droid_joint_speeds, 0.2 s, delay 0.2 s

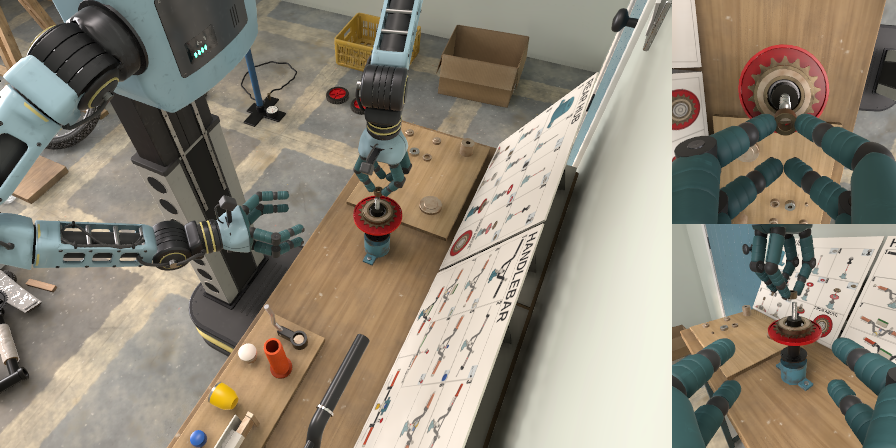R joints -41 66 -23 125 29 23 88, 314 -136 176, 63 75 -17, 77 -64 -1, 70, tips 19 -43 131, 19 43 131, -19 43 131, -19 -43 131. L joints 91 16 -109 93 -89 71 -100, 440 11 191, 0 -1 -100, -100 -7 0, 12, tips 19 15 131, 19 -13 131, -19 -8 128, -19 8 128. Torso joints 822. Base. Camera 706 -572 905, -33 51 -80, 88 48 -7

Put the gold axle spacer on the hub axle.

[0.00, 0.00, 0.00, 0.00, 0.00, 0.00, 0.00, 0.37, 0.000, 0.000, 0.000, 0.000, 0.000, 0.000, 0.000, 0.000, 0.000, 0.000, 0.000, 0.000, -0.03, -0.03, -0.01, -0.04, -0.02, -0.02, -0.01, 1.00, 0.000, 0.000, 0.000, 0.000, 0.000, 0.000, 0.000, 0.000, 0.000, 0.000, 0.000, 0.000, 0.000, 0.000, 0.000, 0.00]
